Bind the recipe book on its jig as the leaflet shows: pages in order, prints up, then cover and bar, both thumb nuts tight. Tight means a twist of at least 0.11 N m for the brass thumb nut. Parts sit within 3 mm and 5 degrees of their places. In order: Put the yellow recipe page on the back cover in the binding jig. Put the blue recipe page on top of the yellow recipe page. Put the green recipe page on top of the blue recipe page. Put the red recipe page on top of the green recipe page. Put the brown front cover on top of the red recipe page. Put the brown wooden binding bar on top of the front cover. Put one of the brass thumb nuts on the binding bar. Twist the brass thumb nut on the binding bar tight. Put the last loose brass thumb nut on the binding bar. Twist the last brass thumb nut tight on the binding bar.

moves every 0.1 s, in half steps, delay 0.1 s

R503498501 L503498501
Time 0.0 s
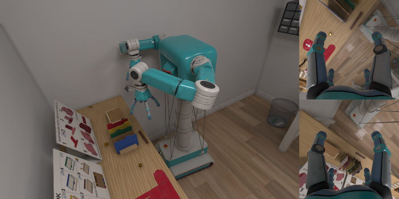C536 R465632499500600500532500405126t500427623i572500623m500572623r428500623e444604563 L479637415500600500467500595126t500573623i573500623m500427623r427500623e542598384

Ri502500499r498500499
Ri509500496r491500496
Ri512500494r488500494
Ri519500488r481500488
Ri515500490r485500490
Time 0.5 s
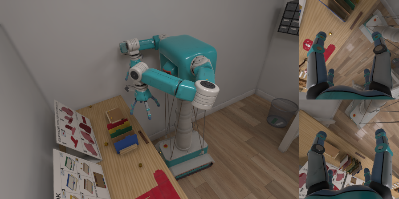C536 R465632499500600500531500405126t500427623i584500618m500572623r416500618e444604563 L479637415500600500467500594126t500573623i573500623m500427623r427500623e542598384

Ri511500492r489500492
Ri506500495r494500495
hold
Rt500501500m500499500
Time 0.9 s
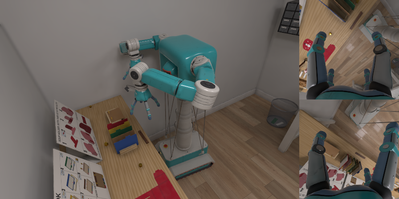C536 R465632499500600500531500405126t500427623i595500609m500572623r405500609e444604563 L479637415500600500467500594126t500573623i573500623m500427623r427500623e542598384

R501488502t500509500m500491500e500484504
R500476500t500512500m500488500e501466506 Le500500500
R500474500t500511500m500489500e502466504
R503484501t500508499m500490499
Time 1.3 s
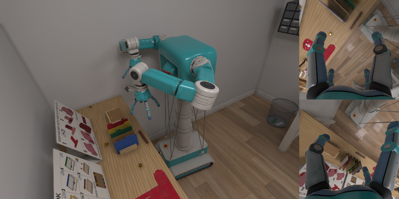C536 R465628498500600499531499405109t500439623i596500609m500561624r404500609e444599564 L478637415500600500467500594126t500573623i573500623m500427623r427500623e542598384

Rt500506500m500489500
Rt500505500m500489500
Rt500506500m500488500
Rt500507500m500489500
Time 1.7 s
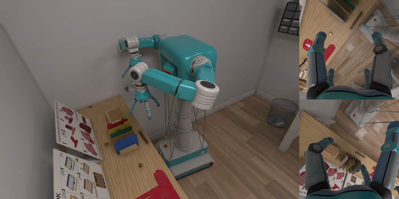C536 R465628499500600499531499405089t500446623i596500609m500548623r404500609e444599564 L479637415500600500467500594126t500573623i573500623m500427623r427500623e542598384

Rt500508500m500489500
R503496501t500508500m500488500
Rt500508500m500488500
Rt500507500m500487500
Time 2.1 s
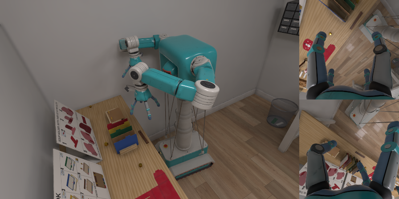C536 R465628499500600499531499405066t500456623i596500609m500535624r404500609e444599564 L479637415500600500467500594126t500573623i573500623m500427623r427500623e542598384

R503496501t500511500m500487500
Rt500512500m500487500
Rt500512500m500487500
R503498501t500513500
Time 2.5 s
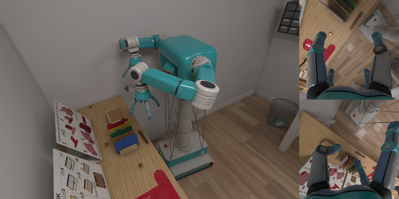C536 R465628499500600499531500405038t500469623i596500609m500521624r404500609e444599564 L479637415500600500467500594126t500573623i573500623m500427623r427500623e542598384

Rt500513500m500493499
Rt500513500m500495499
R503496501t500503499m500494498 L501494502
R503488501t500509495i497500502m500483492r503500502e500494500 L500486500e497498499
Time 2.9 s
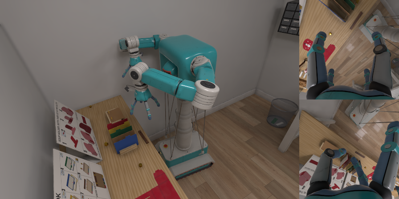C536 R466628499500600499531500405016t500483623i596500609m500513623r404500609e444599564 L479637415500600500467500594126t500573623i573500623m500427623r427500623e542598384

R503476501t500503500i501500500m500499500r499500500e501484497 L502476499e497490499
R503464501t500510497i499500501m500491495r501500501e502472499 L503464501e499478498
R503454501t500514493i497500503m500485489r503500503e502464499 L504454503e497470499
R501444502t500498501i501500499m500505502r499500499e503458496 L501444502e496462500
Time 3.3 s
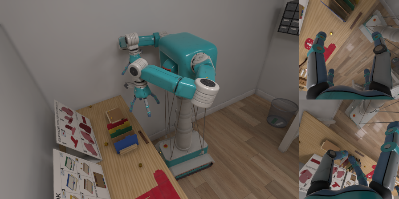C536 R466621499500600499531499405000t500492620i595500610m500502618r405500610e444593563 L479630415500600500467500595126t500573623i573500623m500427623r427500623e541594384

R501444502t500495504m500511506e503456496 L500444500e496458502
R503454501e502462499 L502454499e498466501
R502464499m500506503e500470500 L503466501e500472500
R502462499e500468500 L501464502e500470500
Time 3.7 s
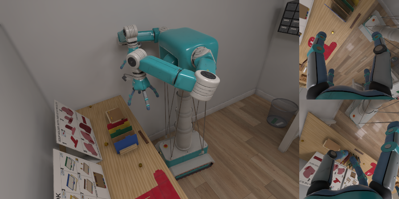C536 R466611499500600499531499405011t500487623i596500608m500512623r404500608e445584563 L479621415500600500467500594126t500573623i573500623m500427623r427500623e541586384

R501464502e500468500 L501464502e500470500
R501464502e500470500 L503462501e500472500
R503468501e500472500 L503466501e499472498
R503460501e499464498 L503460501e500466500
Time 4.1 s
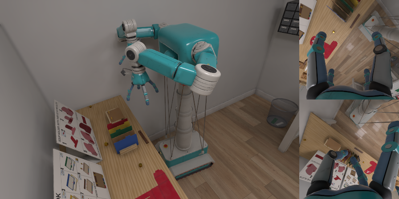C536 R466604499500600499531499405012t500487624i596500608m500512623r404500608e445578563 L478613415500600500467500594126t500573623i573500623m500427623r427500623e541580384

R503454501e500458500 L503454501e498460501
R503456501e500462500 L503458501e498464501
R503460501e501466497 L501460502e498468501
R500464500e499470498 L500464500e498470501
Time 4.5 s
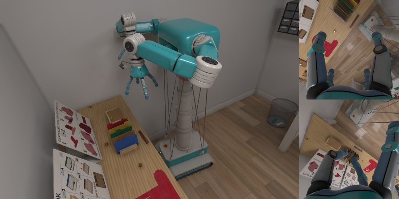C536 R466595499500600499531499405012t500487624i596500608m500512623r404500608e445569563 L479605415500600500467500594126t500573623i573500623m500427623r427500623e540572384

R500460500e500466500 L502458499e500466500
R503462501e500468500 L503462501e500470500
R504466503e500472500 L503466501e499474498
R503474501e498476501 L503476501e502476499
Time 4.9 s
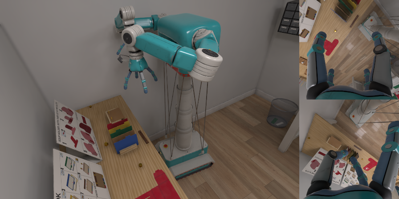C536 R466588499500600500532500405012t500487624i596500608m500512623r404500608e445563563 L479597415500600500467500594126t500573623i573500623m500427623r427500623e540566384

L501486502
hold
hold
hold
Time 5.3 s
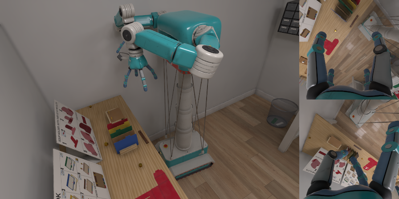C536 R465587499500600500532500405012t500487624i596500608m500512623r404500608e445561563 L478596415500600500467500594126t500573623i573500623m500427623r427500623e540564384

hold
hold
B500500502
B500500507
B500500515
